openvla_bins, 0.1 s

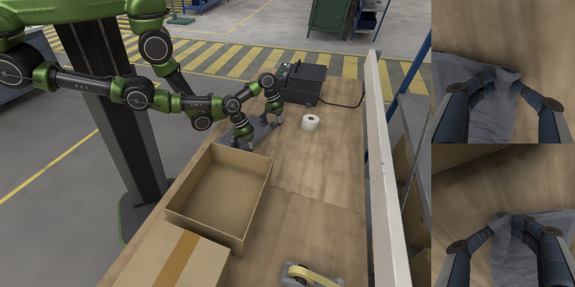R 117 30 1031, 0 68 74, -79 -45 41, 24, tips 0 -19 145, 12 22 146, -12 21 147. L 273 -94 1161, -4 70 71, 75 49 -44, 27, tips 0 24 145, 12 -20 147, -12 -21 147. Camera 1573, -5 -75 -66

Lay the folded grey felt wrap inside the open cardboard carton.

128 128 129 129 128 129 31 128 129 128 128 127 128 128 127 128 128 128 128 129 126 130 40 128 128 128 128 129 128 128 129 128
